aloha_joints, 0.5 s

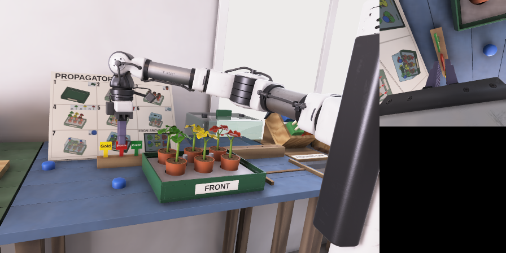R joints -9 95 -85 68 -86 97 -26, 699 429 84, -1 0 -100, -97 -23 1, 13. Torso joints 568. Base. Camera -63 356 301, 96 -17 -21, -16 -98 8
[-0.152, 1.661, -1.482, 1.189, -1.508, 1.694, -0.449, 0.12, 0.568, 0.000, 0.000, 0.000]

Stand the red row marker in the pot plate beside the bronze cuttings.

[-0.150, 1.651, -1.491, 1.194, -1.514, 1.683, -0.447, 0.00, 0.568, 0.000, 0.000, 0.000]
